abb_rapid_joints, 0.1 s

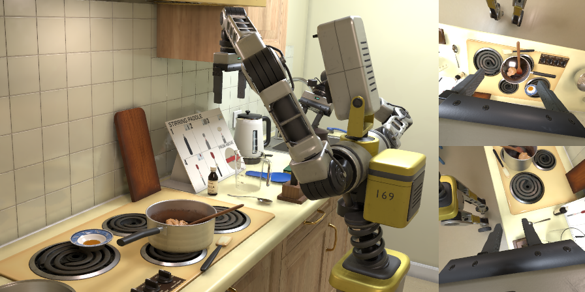R joints 147 88 -112 117 -49 91 -53, 324 -284 303, 17 55 -82, 98 0 20, 42. L joints 157 23 -120 76 -34 108 -135, 368 142 453, 0 0 -100, 0 100 0, 110. Torso joints 468. Base. Camera -375 1341 673, 52 -81 -25, -83 -55 4
T_ROB_R: MoveAbsJ [147.1,87.5,-111.6,116.5,-49.4,91.5,-53.5], vmax, fine, tool0;
T_ROB_R: g_MoveTo 42.2;
T_ROB_L: MoveAbsJ [156.6,23.2,-120.5,75.6,-33.6,108.4,-135.0], vmax, fine, tool0;
T_ROB_L: g_MoveTo 110.0;
Set_torso [467.7];
Set_base [0.0,0.0,0.0];

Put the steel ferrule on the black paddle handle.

T_ROB_R: MoveAbsJ [144.3,99.3,-110.7,120.4,-59.3,90.5,-38.3], vmax, fine, tool0;
Set_base [-0.1,0.0,0.0];
